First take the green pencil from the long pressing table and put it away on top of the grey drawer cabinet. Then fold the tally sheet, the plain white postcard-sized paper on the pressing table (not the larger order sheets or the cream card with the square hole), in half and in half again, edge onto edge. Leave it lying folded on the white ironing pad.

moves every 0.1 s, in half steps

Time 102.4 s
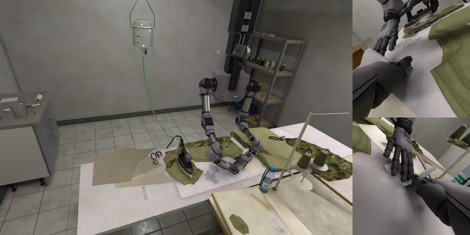C529 R619772531517599498598483492030t555604574i530643597m505653602r480644597l456621587e586710609 L660778561479598500576516563028t556396574i530361602m505346601r480355596l456377585e675722652

R507496529 Li501496495
R504500528 Li501495493
R506506525 Li501494492
R505508521 Li500497495r500503503
R503506514 Li500501500
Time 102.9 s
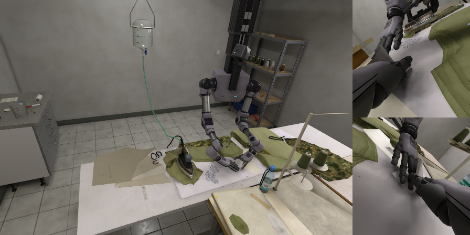C529 R621772538517598498598483492030t555604574i530644597m505653602r480644597l456621587e588714616 L660778561479598500576517563029t556396574i530358599m505346602r480355597l456377585e675722652

Ri500499500l500501498 Li500501500
Rl500502497 Li500501500
Rl500502498 Li501496495m500505505r501503503
Li501495493
Rl499502497 Lm500505505
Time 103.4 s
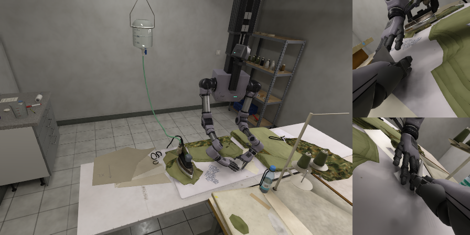C529 R621772539517598498598483492030t555604574i530643596m505653602r480644597l456622586e588714617 L660778561479598500576517562028t556396574i530360601m505347602r480355597l456377585e675722652

Rl500502497 Li500496495
R498500498i500499501 Li500501500r501503504
R495498489l500501498
R492494475 Lm500505506
R492496465i500500501l500501499 Li501495494
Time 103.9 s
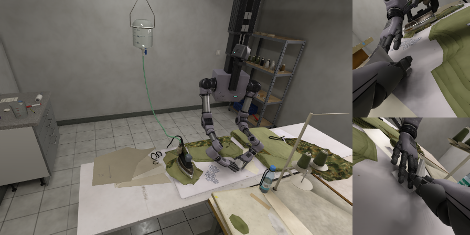C529 R620772536517599498598483492029t555604574i530643597m505653602r480644597l456621587e587713614 L660778561479598500576517563027t556396574i530361603m505347602r480355597l456377585e675722652

R492504463l499502497 Li501495493
R490512463
R489514468 L499506504i500501500
R493512477 L499498504i500501500
R495508489 L498490502503502497500i500501500
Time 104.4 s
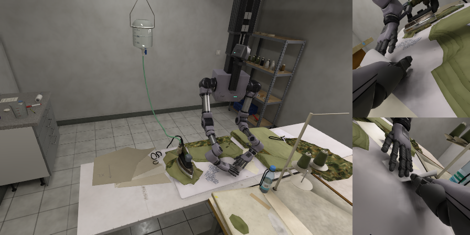C529 R618774527517599498598483492029t555604574i530643597m505653602r480644597l456621587e585706603 L660777561479598500576516563027t556396574i530362603m505347603r480356598l456377585e675722652

R497506497i500500499 L498484502i501495494
R500502498 L500482500502500500500m500502502r500500499
L497490486500500502500m500498498r500498497
R500500498 L495500477498500502500m500496495r500497497
L496512480
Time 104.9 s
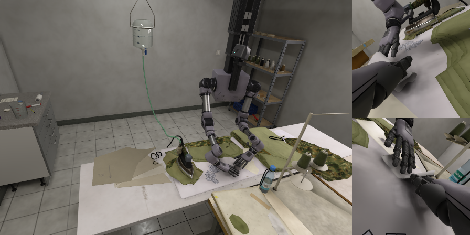C529 R618775527517599498598483492029t555604574i530643597m505653602r480644597l456621587e585706602 L659775560479598501577516562027t556396574i530359600m505350606r480357599l456377585e675721650

L498518492i500501500
L500522500m500499499
R501500504 L500522502i500497496
R505492513 L500516502500500500500
R508484525 Li501495494
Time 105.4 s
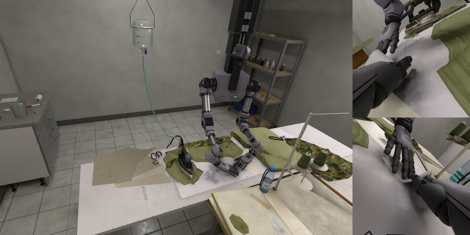C529 R618774527517599498598483492029t555604574i530643597m505653602r480644597l456621587e585707603 L659779558477597499576518562029t556396574i530360601m505345600r480353596l456377585e676721648

R507486531 Li501496494r500503502
R507490533 Li500497495r500503503
R507500531 L500506502i500501500m500502503r500504504
R506506527
R504506516 Li500501500m500503504r501504505
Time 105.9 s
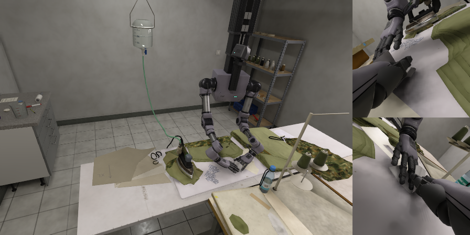C529 R620772535517599498598483492029t555604574i530643596m505653602r480644597l456621587e587712613 L659779558477597499576519562029t556396574i530360601m505345600r480354595l456377585e676721649

R501502506 Li500497495
Li501496494m500503503r501504505
Li501495493m500503503
Li500500499m500504503r501505505
hold
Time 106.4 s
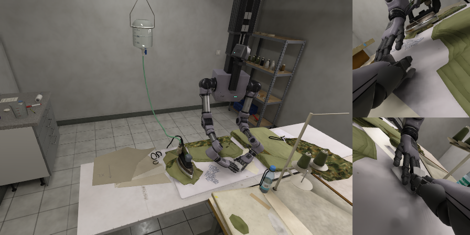C529 R620773536517599498598483492029t555604574i530643596m505653602r480644597l456621587e587713614 L659779558477597498576519562029t556396574i530359600m505346601r480354596l456377585e676721649

Lm500504504r501505506
Li501496495
Li501495494
L501508504i501495493
Li500500499
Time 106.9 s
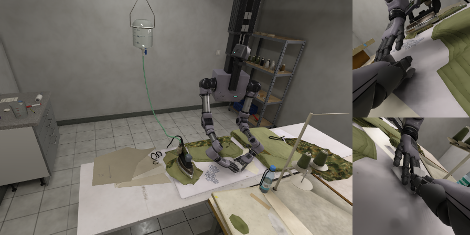C529 R620773536517599498598483492029t555604574i530643596m505653602r480644597l456621587e587713614 L659779558477597498576520562029t556396574i530359600m505347601r480355597l456377585e676721649

Li500501500m500503504r501505506
Rl500501498
Li500496495r501506506
Rl500502497 Li501495494
Li501495493
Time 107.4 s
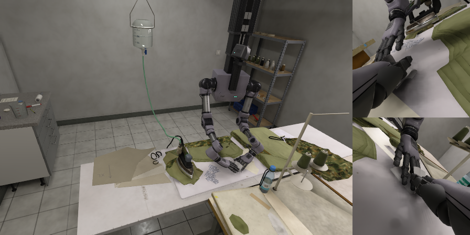C529 R620773536517599498598483492029t555604574i530643596m505653602r480644597l456620588e587713614 L659779558476597498576520562028t556396574i530360601m505347602r480355597l456377585e676721649

Rl499503497 Li500500499
hold
Lm500502503
Li501496495
Rl500499500 Li501495493
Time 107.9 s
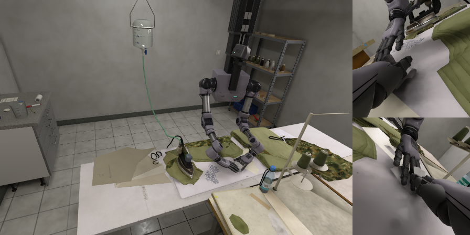C529 R620773536517599498598483492029t555604574i530643596m505653602r480644597l456623584e587713614 L659779558476597498576520562028t556396574i530361602m505347602r480355597l456377585e676721649

Rl500499501 Li501495492m500502502
Li500496495m500501500
Li500501500m500501501
Li500501500m500503502
Li500501500m500503503
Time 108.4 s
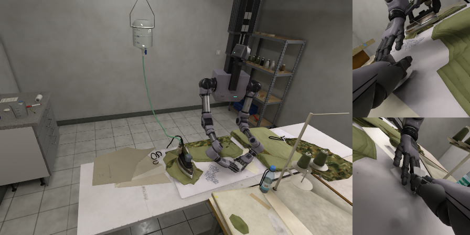C529 R620773536517599498598483492029t555604574i530643596m505653602r480644597l456622585e587713614 L659779558477597498576520562028t556396574i530361602m505346602r480355597l456377585e676721649

Li501496495
Li501495493r501506506
Li501495492
R500498490 Li500496495r501506507
R497496478 Li500501500
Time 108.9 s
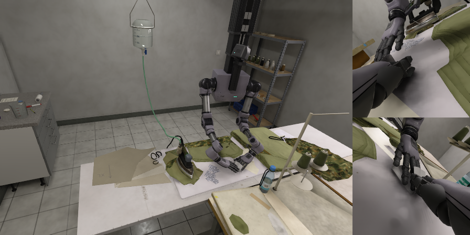C529 R620773535517599498598483492029t555604574i530643596m505653602r480644597l456622585e587712613 L659779558477597498576520562029t556396574i530358599m505347602r480355597l456377585e676721649

R495500470 Li500501500
R495508470 Li500501500
R498514474 Li501496495
R499514478 Li501495494m500502503
R501514487 L501500504i501495493
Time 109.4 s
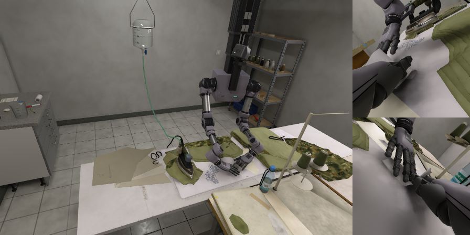C529 R620774528517599498598483492029t555604574i530643596m505653602r480644597l456622585e586707604 L659779558477597498576520562028t556396574i530360601m505347602r480355597l456377585e676721649

R501510496 L501492506i500500499
R500508502 L501484506
R502506502 L501482506m500500499
L505486515i501496495m500498498r500501501
R500502498 L511492530m500498497r500496496
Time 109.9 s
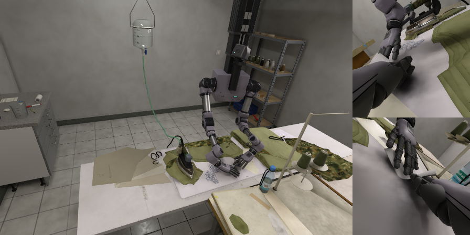C529 R620776527517599498598483492029t555604574i530643596m505653602r480644597l456622585e586705602 L659775559478598500576517562027t556396574i530362603m505348604r481361604l456377585e675722650

L514498544r499495494
L514502546
L511508530
L507516513r500499499
L500522502
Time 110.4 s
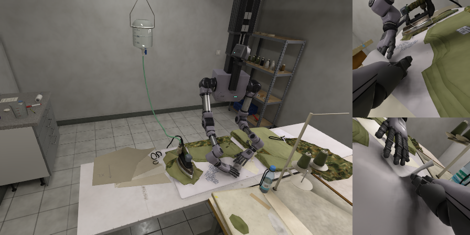C529 R620777527517599498598483492029t555604574i530643596m505653602r480644597l456622585e586705602 L662776568478598500576517562028t556396574i530360601m505347602r480356598l456377585e677723658

R500500500 L500522498
L500516500
hold
Li500497496m500502503
R500500500 Li500500499r500503504
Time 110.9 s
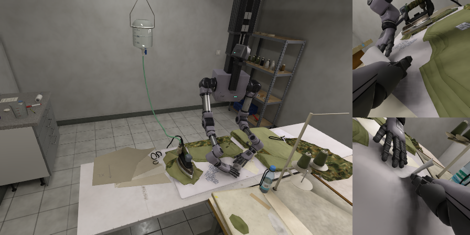C529 R620777527517599498598483492029t555604574i530643596m505653602r480644597l456622585e586705602 L662779568477597499576519562029t556396574i530359600m505345600r480353595l456377585e678723658

Li500496494
R498496511 Li500499498m500503504r500504505
R495494522 Li500499497
R496492530 Li500500499m500503504r501504505
R500490527 Li500496495m500503504r501505505
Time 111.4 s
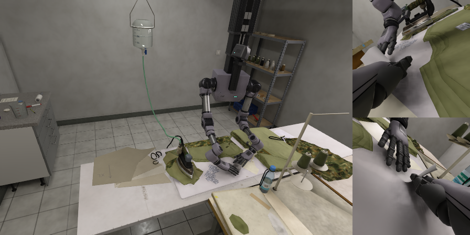C529 R619775531517599498598483492029t555604574i530643596m505653602r480644597l456622585e586709607 L662779568477597498576519562029t556396574i530360601m505345601r480354596l456377585e678723658

R505490523 Li501496494m500504504
R507492523 Li501495493m500503503
R510494524 Li500497496m500504504r501505505
R512498524 Li500501500
R511504522 Lr501505506
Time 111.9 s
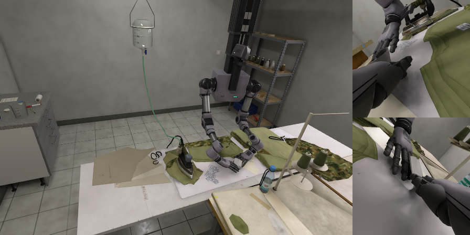C529 R622774537517599498598483492029t555604574i530643596m505653602r480644597l456622585e588713615 L662779567477597498576520562028t556396574i530360601m505346601r480355596l456377585e678723658

R511508520 Li500501500
R505508515 Li501496495
R501504506 Li501495493
Ri500500501 Li501495492
Li500497495m500504504
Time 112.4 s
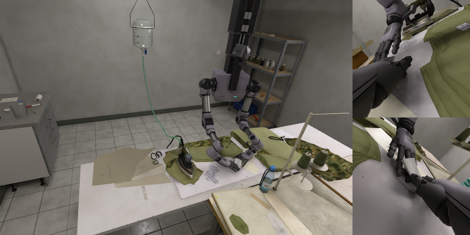C529 R623775540517598498598483492030t555604574i530643596m505653602r480644597l456622585e589714617 L662779567477597498576520562029t556396574i530359600m505346602r480355597l456377585e678723659

Li500501500
R500504502492502500500 Li500501500
R501510506482504502500 Li500501500r501506506
R502514508474506504500 Li501496495
R501512504472506502500 Li501495493
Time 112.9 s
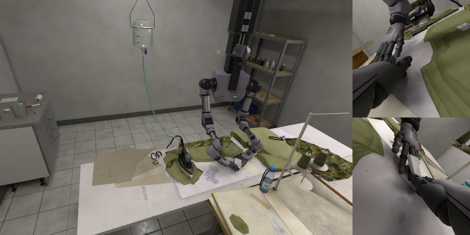C529 R623776540516597485598482492030t555604574i530645595m505653602r480644597l456622585e589717623 L662779567476597498576520562028t556396574i530361602m505347602r480355597l456377585e678723658

R500512500476504503500 L503500503i501494492
R500514498484502504500i500498503 L503490505i500496495
R500516498490502502500i499496505 L507486511i500501500
R500518498 L510492518i500501500r500503504
R500514498i499496505 L515496531i500501500m500499500r500500501
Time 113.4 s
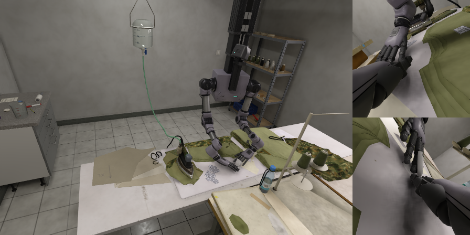C529 R623779539516595474598481492031t555604574i531646593m505653602r480644597l456622585e590718628 L664777570478598500576517562026t556396574i530361603m505350605r480359602l456377585e678723660

R498508498i499494507 L522498542i501496495m500498499r500497497
Ri499493508 L525496550m500498498r500497496
Ri499492509 L526494552m500498498r500497496
Ri499492509 L522484544m500498497r500498497
Ri499491509 L517470529m500499498
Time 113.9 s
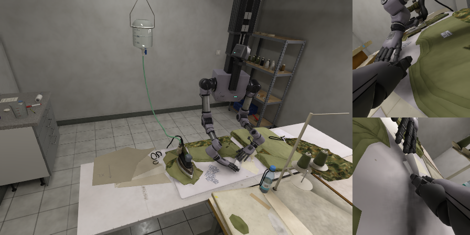C529 R623779539517595474598481492031t555604574i531646594m505653602r480644597l456622585e589718628 L669775581478598500576517562028t556396574i530360601m505346602r480356598l456377585e683723672

Ri499491510 L509470514m500498498
Ri499491510 Lm500498498r500499500
Ri499491510 L498498500m500497497
Ri499490511 L498500500m500498497
hold
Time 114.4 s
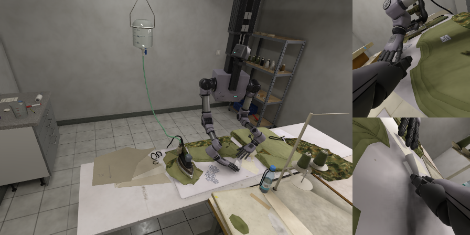C529 R623779539517595474598481492031t555604574i531645595m505653602r480644597l456622585e589718628 L670771583478598500576517562028t556396574i530360601m505347603r480355597l456377585e685723674

Ri499489511 L495494487
Ri499489511 L491486467m500499498
Ri499489511 L484486448
Ri499489511 L478496439
Ri499488512 L480514447
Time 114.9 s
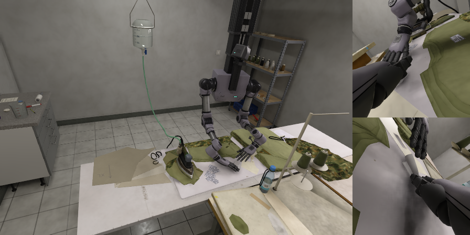C529 R623779539517595474598480492030t555604574i530644595m505653602r480644597l456622585e589718628 L667769573478598500576517562027t556396574i530360601m505349606r480355598l456377585e681723665

L486530466
R496508501 L495536485
L497536495
L498532498
Ri498488512 L498530500
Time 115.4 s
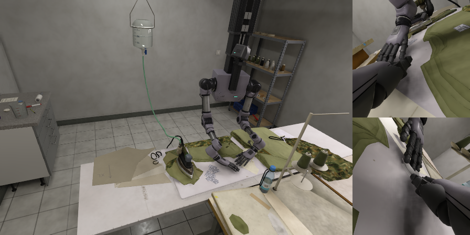C529 R623779539517595474598480492030t555604574i530643597m505653602r480644597l456622585e589718628 L666777569477597500576518562028t556396574i530359600m505348604r480355598l456377585e681723660

R498494500 L498522500m500497495
R500476498497500507500 Li500501500m500498496
R510478490 Li500500499m500498496
R522494481i499495504 Li500500499m500498495
R522514481i500498501 Li500500498m500498495r500502501
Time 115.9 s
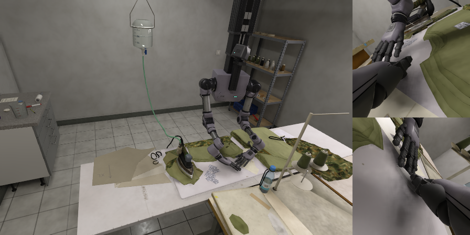C529 R626775537516595473598482493025t555604574i529634606m505653602r480644597l456622585e592718627 L666779569476597498576520562030t556396574i530359600m505345600r480354596l456377585e682723660

R514528489i500501499 Li500499497m500498495
R503538497i500502498 Li500499496m500498495r500503503
R502544502i500501500 Lm500497493
R505522503i500499502 L501506506i501496491m500498494r500503504
R506488507 Li500497497m500502502
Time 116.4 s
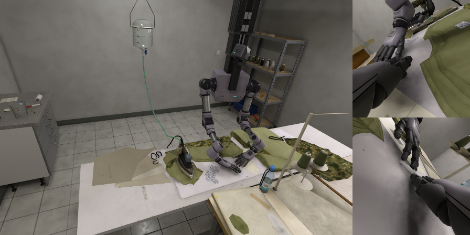C529 R626779535519594473597479493030t555604574i530645595m505653602r480644597l456622585e590717624 L666779569477597498576519562033t556396574i530356593m505342593r480353594l456377585e681723660

R495472513i499494507 Li500499500r501505505
R475474518500502508500i499496504 Li500499501m500503506r501506507
R471496515i500499500 Li500502503m500502504
R484522510i500503497 Lm500503505r501507508
R495538503i500503496 Li500502503m500503505r501507508
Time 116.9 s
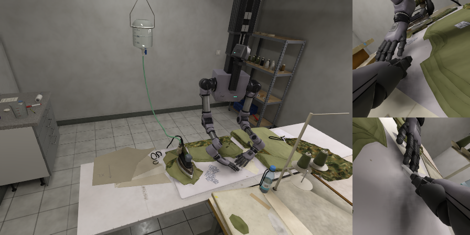C529 R622777538515595473598482492029t555604574i530642598m505653602r480644597l456622585e590718628 L666779569477597498576519562031t556396574i530356595m505345599r480353595l456377585e681723660

R497542503i500502498 Lr501507508
R498518502 Lm500503504r501507508
R499482504t499500500i499495507m500499501 Li500501501r501507508
R488468511t501500500i499494508 Lm500503503
R473470516i499495506
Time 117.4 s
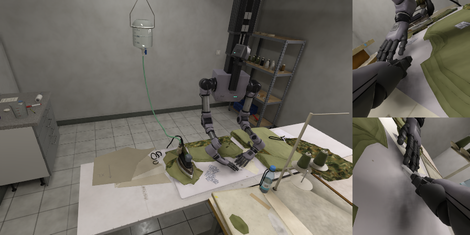C529 R620776539515595473598482492029t556604574i530643598m505653602r480644597l456622585e589719629 L666779568477597498576520562030t556396574i530357597m505345601r480354596l456377585e681723660

R473498516i500499501 Lm500504503
R483522508t499500500i500501499 Lr501507508
R495538503t500500501 Lr501508508
R498540500i500501499 Lm500503504
R501534504
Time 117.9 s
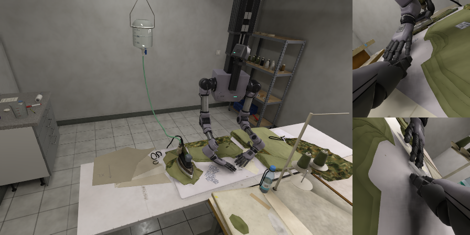C529 R617780539518595473598480492033t556604574i531647592m505656598r480644597l456622585e585719630 L665779568477597497576520562029t556396574i530357597m505347602r480356598l456377585e682723660

R503526505t501500500i499496505m500496504
Rt499500500i499495506m500496505
Rm500495505
Rt500500501m500495506
R501512506i499494507m500495507
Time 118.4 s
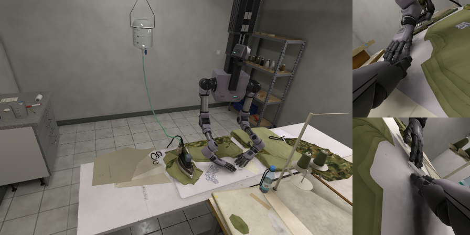C529 R617781539520594473597477492032t556604574i531647592m505655599r480644597l456622585e584719629 L666779568476597497576520562030t556396574i530357597m505347602r480356597l456377585e682723660

R501502506i499493509m500494507 Lm500502502
R503494505i499492509m500494507
R503488505i499492509
R501480504504500507500i499493507 Lr501507508
R501474504510498506500m500497503
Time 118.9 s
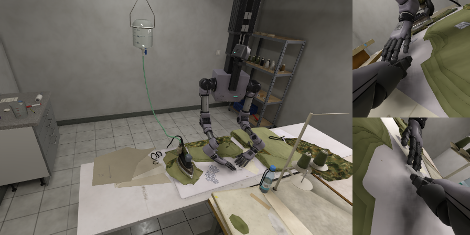C529 R617778540517595474598481492027t556604575i530640601m505651605r480644597l456622585e585720630 L666779568477597498576520562030t556396574i530357597m505346601r480355597l456377585e681723660

R510472500517496502500i500500501m500499501
R523476495523496501500i500504496m500502497
R523484495520498500500i501504495m500504496 Lm500503504
Ri500503496
Rm500502498 Lr501508508
